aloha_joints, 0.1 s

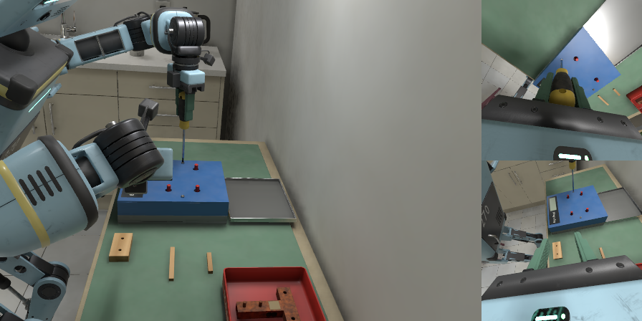R joints 100 81 -55 116 -41 72 -58, 414 -264 1040, 1 82 -57, 100 0 2, 48. L joints 137 26 -87 96 -75 99 -80, 497 94 1027, 1 0 -100, 49 -87 0, 33. Torso joints 360. Base. Camera 468 -926 1393, 17 88 -43, 99 -14 9
[2.385, 0.454, -1.511, 1.669, -1.302, 1.722, -1.389, 0.30, 1.740, 1.415, -0.961, 2.021, -0.719, 1.252, -1.013, 0.44, 0.360, 0.000, 0.000, 0.000]

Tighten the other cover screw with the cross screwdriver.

[2.392, 0.450, -1.485, 1.667, -1.273, 1.705, -1.316, 0.00, 1.740, 1.415, -0.961, 2.021, -0.719, 1.251, -1.013, 0.44, 0.360, 0.000, 0.000, 0.000]
